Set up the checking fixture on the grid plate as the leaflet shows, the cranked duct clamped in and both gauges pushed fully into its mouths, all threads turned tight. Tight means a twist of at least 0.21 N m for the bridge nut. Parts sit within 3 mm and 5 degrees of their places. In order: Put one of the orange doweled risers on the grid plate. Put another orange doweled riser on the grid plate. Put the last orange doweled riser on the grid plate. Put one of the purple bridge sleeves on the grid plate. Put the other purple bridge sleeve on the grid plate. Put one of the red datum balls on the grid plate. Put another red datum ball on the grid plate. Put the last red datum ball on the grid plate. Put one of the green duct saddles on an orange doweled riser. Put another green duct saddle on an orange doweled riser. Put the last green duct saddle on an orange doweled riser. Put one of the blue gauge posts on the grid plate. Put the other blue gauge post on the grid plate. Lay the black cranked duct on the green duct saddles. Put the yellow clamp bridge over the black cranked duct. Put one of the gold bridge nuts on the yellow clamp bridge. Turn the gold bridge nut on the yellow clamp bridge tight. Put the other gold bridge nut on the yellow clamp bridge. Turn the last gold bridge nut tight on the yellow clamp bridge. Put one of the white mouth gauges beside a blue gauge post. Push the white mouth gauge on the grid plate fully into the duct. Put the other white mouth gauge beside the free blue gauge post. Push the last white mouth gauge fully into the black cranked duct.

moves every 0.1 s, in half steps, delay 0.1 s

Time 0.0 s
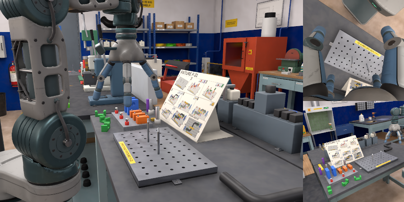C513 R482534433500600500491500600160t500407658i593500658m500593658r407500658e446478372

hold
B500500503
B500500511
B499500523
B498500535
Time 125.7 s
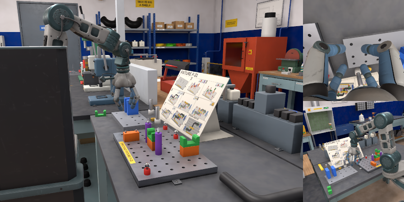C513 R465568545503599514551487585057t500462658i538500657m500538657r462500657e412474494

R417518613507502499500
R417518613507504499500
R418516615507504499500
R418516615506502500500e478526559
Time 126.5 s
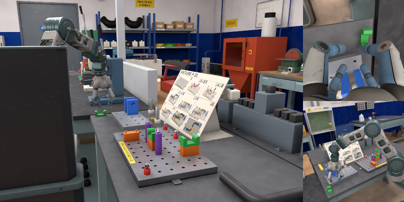C513 R430576592504598520555481581057t500462658i538500657m500538657r462500657e405482515

R467526550
R484528526
R497518511503502500500
hold
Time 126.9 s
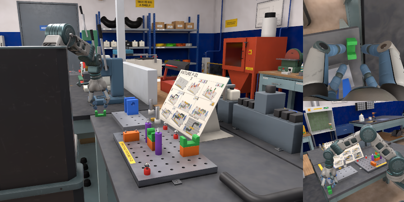C513 R423581601505598521555480581057t500462658i538500657m500538657r462500657e402488524

hold
hold
hold
R501524501500498500500
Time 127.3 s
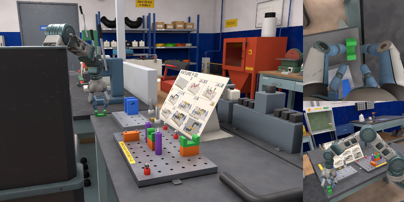C513 R423581602505597522555479581057t500462658i538500657m500538657r462500657e402488524

R500548503
R499558501
R499546501
R499526499
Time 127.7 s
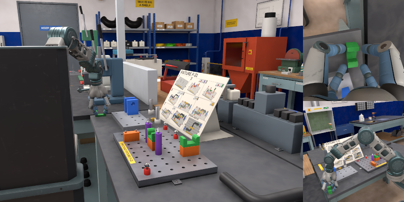C513 R423591602504598522555479581057t500462658i538500657m500538657r462500657e403491527

hold
R501502499
Rt500506500i494500500m500494500r505500500
Rt500511500i488500500m500488500r511500500
Rt500503500i498500500m500497500r502500500
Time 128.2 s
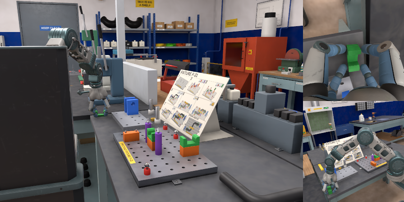C513 R423593602504597522555479581056t500463658i537500657m500538657r462500657e404492528

Rt500505498i493500498m500493498r508500498
Rt500508496i486500494m500486494r514500494
Rt500515494i477500490m500478490r522500490
Ri479500491m500480491r520500491
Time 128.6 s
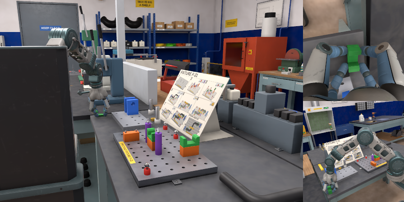C513 R423593602504597522555479581043t500469657i531500657m500531657r469500657e404492528

Ri481500492m500482492
Rt500512495
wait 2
R506482486
R515468469
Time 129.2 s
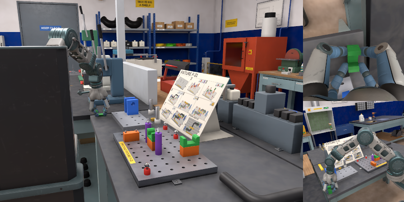C513 R423593602504597522555479581040t500470656i529500656m500529656r470500656e404492528

R531466436501498501500
R544472410
R553476390499496501500
R558478380497496500500
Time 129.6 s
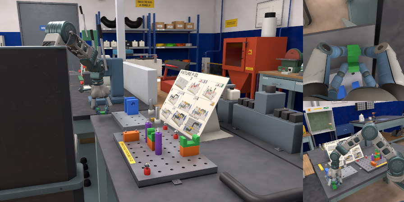C513 R429587590504597523554479581040t500470656i529500656m500529656r470500656e405484518

R559480376497496500500
R561480375499496501500
R559478376499496501500
R561478378497496500500
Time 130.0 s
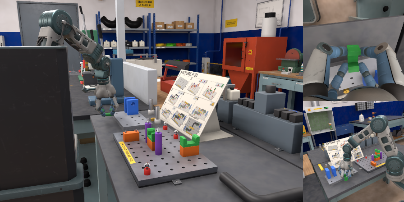C513 R441582565503597523552479583040t500470656i529500656m500529656r470500656e406476502

R559480376497494500500
R559480376499494501500
R562480376499496501500
R562480376499496499500
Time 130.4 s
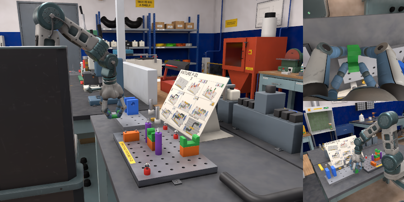C513 R454578539502597523548479585040t500470656i529500656m500529656r470500656e405473489

R561480378497496500500i481499492r519499492
R561478378499496501500i481499492r519499492
R561480380499496501500i481499492r519499492
R556482385i481499492r519499492
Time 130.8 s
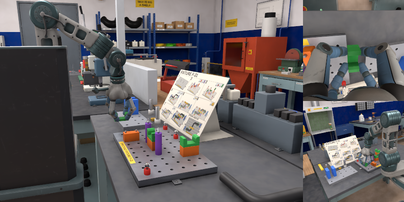C513 R466573513502597523546478586040t500470656i529500656m500529656r470500656e405472487

R549490403497498500500i481498492r519498492
R539500422i481498492r519498492
R524516453i481498492r519498492
R511526476500500500500i481498492r519498492
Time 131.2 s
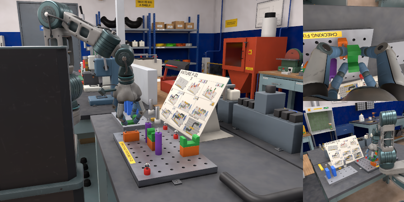C513 R477571493502597523544479587040t500470656i529500656m500529656r470500656e414472487

R503518492i481498492r519498492
R501506499i481498492r519498492
Ri481498492r519498492
Ri481498492r519498492
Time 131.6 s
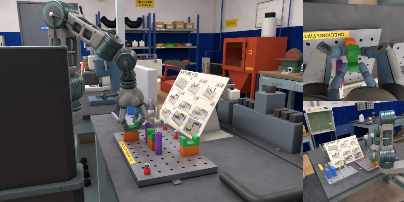C513 R478575490501597523544479587040t500470656i529500656m500529656r470500656e418472486

Ri481498492r519498492
R500500500497498500500i481498492r519498492
R497500500493498498500i481498492r519498492
R496500501490498498500i481498492r519498492
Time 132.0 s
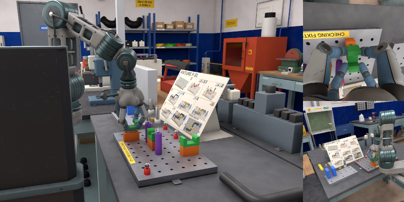C513 R478575490501598522543480588040t500470656i529500656m500529656r470500656e418472486

R497500503490498498500i481498492r519498492
R499502501492500500500i481498492r519498492
R500506500i481498492r519498492
R500508500i481498492r519498492
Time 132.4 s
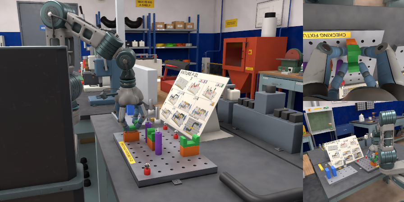C513 R478575490502599515543485589040t500470656i529500656m500529656r470500656e416472486

R500510500i481497492r519497492
R500510500i481497492r519497492
R500510500i481497492r519497492
R500508500i481497492r519497492
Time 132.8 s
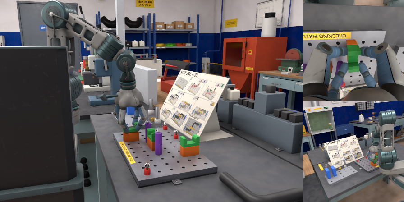C513 R478577490502599515543485589040t500470656i529500656m500529656r470500656e417472486

Ri481497492r519497492
Ri481497492m500483493r519497492
Ri481497492r519497492
Ri481497492r519497492
Rt500509497i486498494m500487495r515498494
Rt500503499i495499498m500495498r505499498
Rt500499500i501500500m500501500r499500500
Rt500497500i503500500m500503500r497500500
Rt500495500i505500500m500505500r495500500
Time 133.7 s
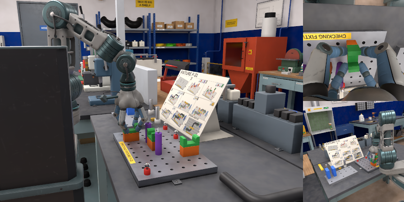C513 R478578490502599515543485589042t500469657i531500656m500530656r469500656e418472486

Rt500490500i510500500m500510500r490500500
Rt500490501i511500501m500511501r489500501
Rt500494501i507500501m500507501r494500501
R500496500
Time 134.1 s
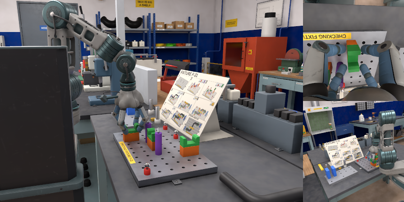C513 R478578490502599515543485589059t500460657i539500657m500539656r461500657e418472486

R500472500
R500448503t500505500i495500500m500496500r504500500
R499436517r505500500
R497440538499498501500m500496500
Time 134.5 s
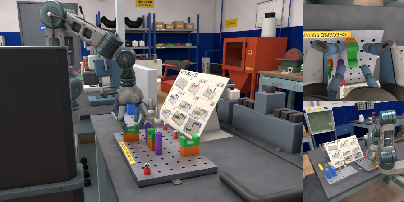C513 R478572490502599515543485589063t500459658i541500657m500541657r459500657e414472487

R495454573497498500500t500502499i497500499
R494470604496500501500t500507498i490500497m500490497r510500497
R493484627496500501500t500502499i497500499m500497499r503500499
R494492637496498501500t500506498i491500497m500491497r510500497
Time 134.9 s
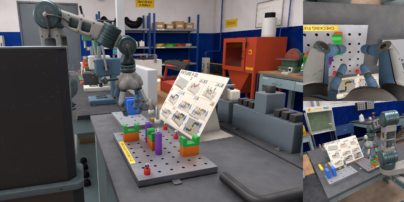C513 R477562504502599513542488590053t500464657i535500656m500536657r464500657e409472487

R492496641496498501500t500497502i504500502m500504502r496500502
R491496643494500500500e534514548
R492496641494500500500
R491496643494498500500t500498500
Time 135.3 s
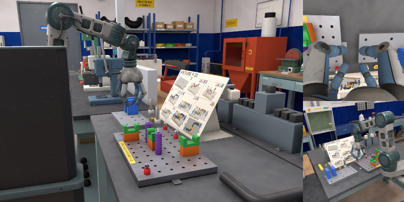C513 R475561533501600508542493590049t500465657i533500656m500534657r467500657e415474493

R495496641494498500500
R497496640i501500500r499500500
R494496637497500500500
R494498631497500500500
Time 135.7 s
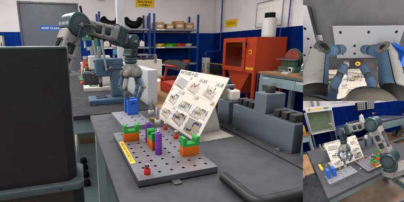C513 R473560563501600503542497591054t500463657i536500657m500536657r464500658e424480509

R496502616497500500500
R497508593
R501518559500498500500
R503524533
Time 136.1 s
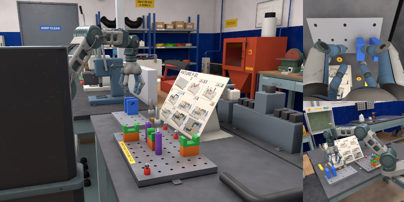C513 R471560587500600500541500591054t500463657i536500657m500536658r463500658e432491526

R504518513
hold
R501500499
hold
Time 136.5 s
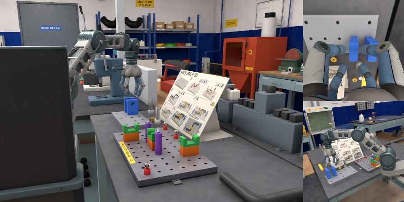C513 R471563591500600499541500591054t500463657i536500657m500536658r463500658e434495530

hold
R500524500501504501500t500502500i496500499m500496499r504500499
R499546499501506501500t500506498i490500497m500490497r511500497
R499554499t500510500i490500500m500489500r511500500
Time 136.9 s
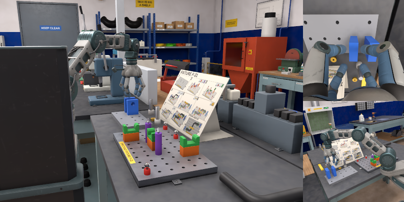C513 R471565591500600500542500591053t500464657i536500657m500536657r464500658e434495530

R499546501t500503499i496500499m500496499r505500499
R500528500t500506498i491500497m500491497r509500497
Rt500510495i482500492m500482491r519500491
R500504500t500511495i482500491m500481491r519500490
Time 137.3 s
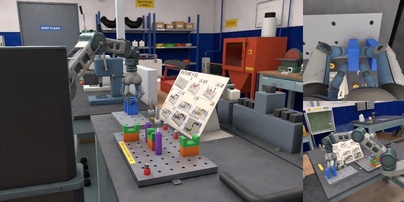C513 R471574592500600500543500590040t500470656i529500656m500529656r471500657e434497531

Ri483500492r518500491
hold
hold
R500484500t500509497
R502466496
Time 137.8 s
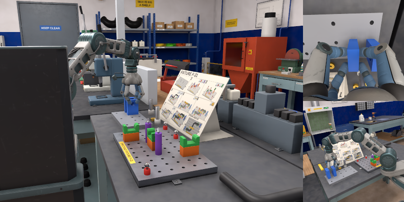C513 R471574591500600500543500590037t500471655i527500655m500528655r472500656e434497530

R501458477
R500466453
R498476422
R499486397
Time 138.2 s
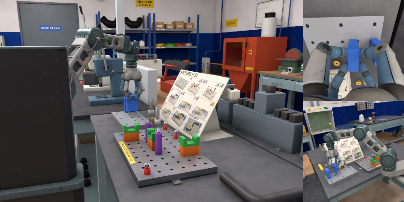C513 R471567585500600501543499590037t500471655i527500655m500528655r472500656e432492526

R500490377
R500494368e454458425
R499494364e453464426
R499494364497502500500
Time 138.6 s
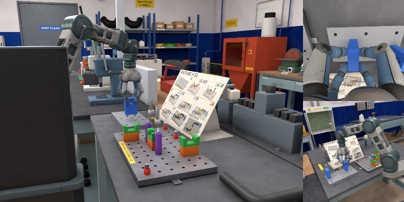C513 R471565559500600501543499590037t500471655i527500655m500528655r472500656e424481510

R502494364
R500496366
R499496370
R500498377
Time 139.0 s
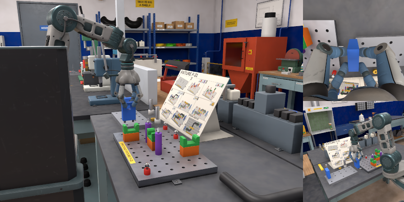C513 R471565531500600501544499590037t500471655i527500655m500528655r472500656e415475496

R502504394
R501510417
R502520449
R502526476
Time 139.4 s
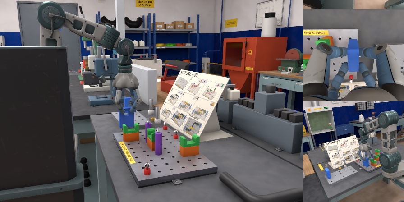C513 R471566511500600501544499590037t500471655i527500655m500528655r472500656e408473489

R500520492
hold
hold
hold
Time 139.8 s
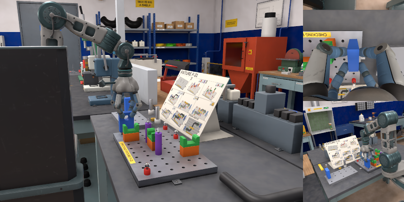C513 R471569509500600500544500590037t500471655i527500655m500528655r472500656e410473489

hold
R501500501
R503500503500502500500
R503502503i484501493m499483492r518501492
R500504503500502500500i484501493m499483492r518501492
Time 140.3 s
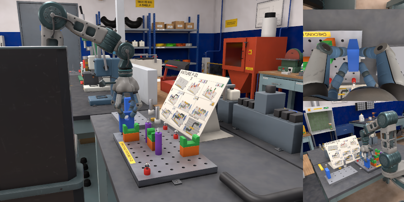C513 R472570509500600500545500589037t500471655i527500655m500528655r472500656e410473489

R499508501i484501493m499483492r518501492
R500508500i483501492m499482492r518501492
R501508499i483501492m499482492r518501492
R501508499i483501492m499482492r518501492
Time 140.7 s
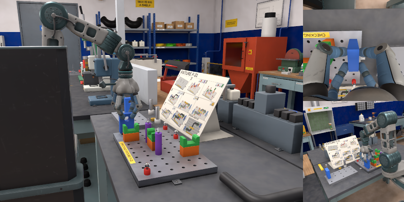C513 R472571509500600500545500589037t500471655i527500655m500528655r472500656e411473489

R500508500i484502493m499483492r518502492
R500508500i484502493m499482492r518502492
R500506500i483502492m499482492r518502492
Ri483502492m499482492r518502492
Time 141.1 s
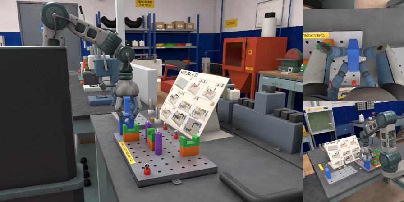C513 R472573509500600500545500589037t500471655i527500655m500528655r472500656e412473489

Ri483502492m499482492r518502492
Ri483502492m499482492r518502492
Ri483502492m498482492r518502492
Rt500506497i487501494m499487494r514501494
Rt500502499i496500498m500495498r505500498
Rt500499500i501500500m500501500r499500500
Rt500497500i503500500m500503500r497500500
Rt500495500i505500500m500505500r495500500
R500502500t500490501i510500501m500510501r490500501
Rt500490501i511500501m500511501r488500501
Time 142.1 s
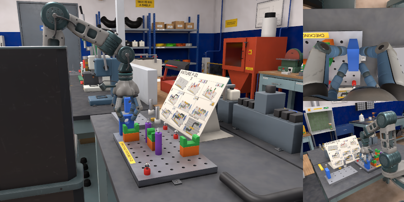C513 R472573509500600500545500589046t500467655i531500656m500532656r468500656e412473489

Rt500494501i508500501m500507501r493500501
R500496500t500498501i504500501m500503501
R500476500
R500456503t500503501i497500501m500496501r504500501
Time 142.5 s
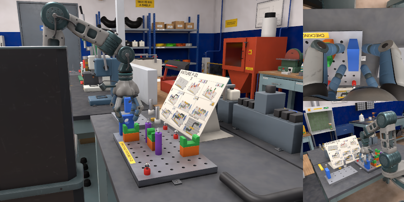C513 R472573509500600500545500589062t500459657i540500657m500540657r460500657e412473489

R499452517t500504500
R497460535t500501500i498500500m500498500r502500500
R496474569t500507498i490500497m500490497r510500497
R495484597t500503500i495500499m500495499r506500499
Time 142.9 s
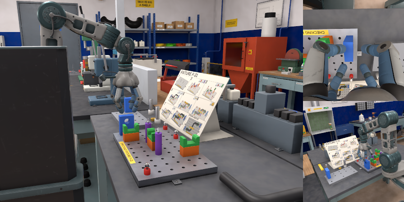C513 R471563514500600500545500589056t500462657i538500657m500537658r463500658e409473489

R494492620500498500500t500508498i488500496m500488496r512500496
R494494629t500498501i504500501m500504501r496500501
R493494633i505500502
R494494634503496500500
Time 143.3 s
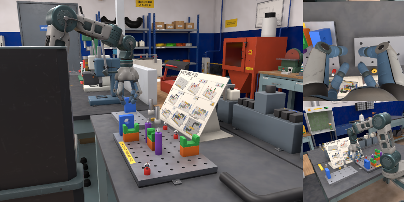C513 R470561540500600499545501590044t500467656i531500655m500530656r470500656e414475496

R494496634
R494496634
R494496634501498499500
R495496633
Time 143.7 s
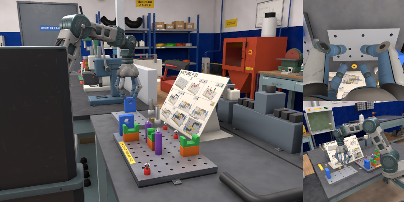C513 R468560568500600499543501590053t500464657i536500658m500536657r464500657e423481511

R496496630503498500500
R496496624503498500500
R498502606
R500508585
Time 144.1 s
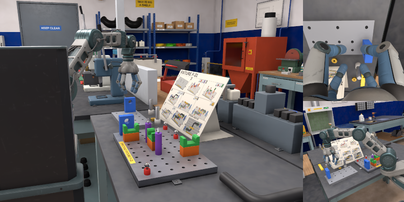C513 R466559594500600499542501591053t500464657i536500658m500536657r464500657e431493529

R501516557
R503522533
R502516514e502524514
R503506506501498499500e497510506
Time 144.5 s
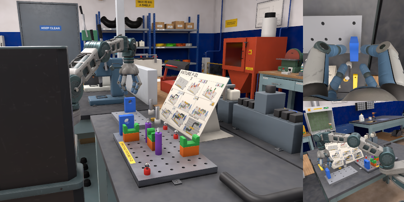C513 R466563605500600500542501591053t500464657i536500658m500536657r464500657e437505539

Re496500504
hold
hold
R499524499e490508504
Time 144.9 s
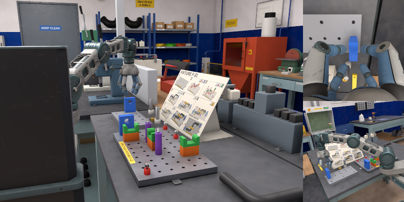C513 R466563605500600500541500591053t500464657i536500658m500536657r464500657e436507540

R500548497t500505500i494500500m500495500r505500500e490508501
R499556499t500501500i497500499m500499500r501500500e493504498
R500544497t500506499i490500497m500491498r509500498e494500500
R501526499t500505500i495500500m500496500r504500500
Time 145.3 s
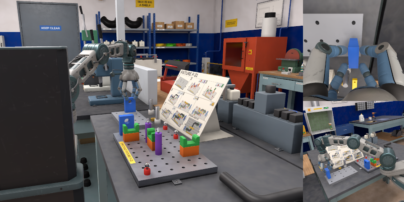C513 R466572605500600500541500591048t500466657i533500657m500533657r466500657e435508540

R500510500t500504501
Rt500499500i501500500m500500501r500500501
Rt500505497i491500496m500491496r509500496
Rt500511495i483500492m500482493r517500493
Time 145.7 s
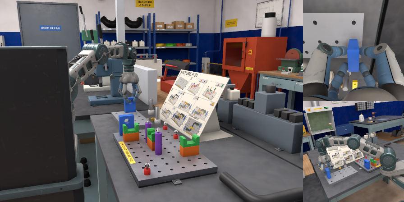C513 R466574605500600500541500591042t500469658i530500657m500531657r469500657e434508540

Rt500513494i479500490m500479490r521500490
Ri481500491m500481491r519500491
R500488500
R500470500t500511496m500482492r518500492
R505456487
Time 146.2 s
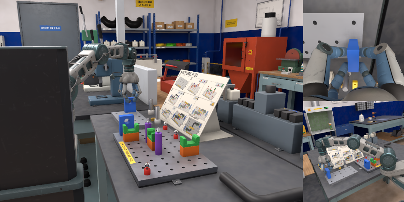C513 R466574605500600500541500591037t500471656i527500656m500528656r472500656e434508540

R514458468
R526466437499502501500
R539474407
R548478387
